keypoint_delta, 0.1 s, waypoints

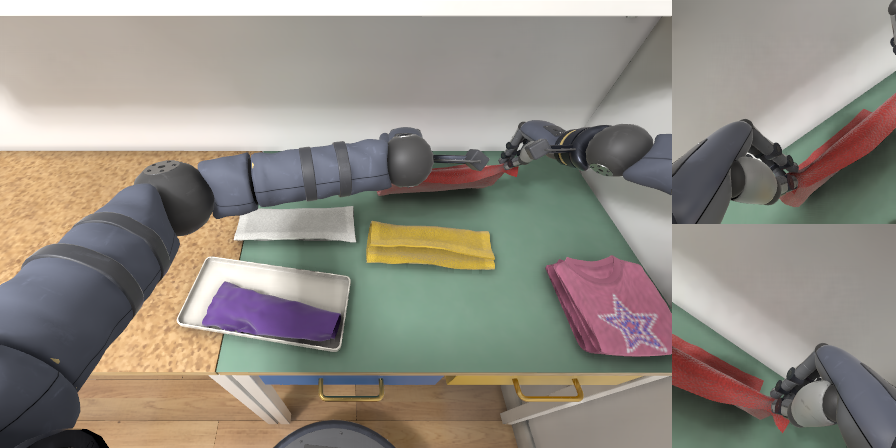R 360 453 523, -11 95 29, -6 -30 95, 0, tips 14 39 125, 22 51 126, 4 52 126, -12 47 122, -28 49 109. L 146 454 502, 12 95 29, -9 30 -95, 0, tips 15 -38 125, 24 -52 126, 4 -52 127, -13 -47 122, -28 -49 109. Base. Head 5 52. Camera 1401, 0 79 62, 100 0 0

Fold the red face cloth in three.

R496477483493494517493491516t503525490i497488495m500493497r500500500l500501500 L492473498500500502500499502t502475490i496515494m500508496r500499500l500500500 B500500500 E497498
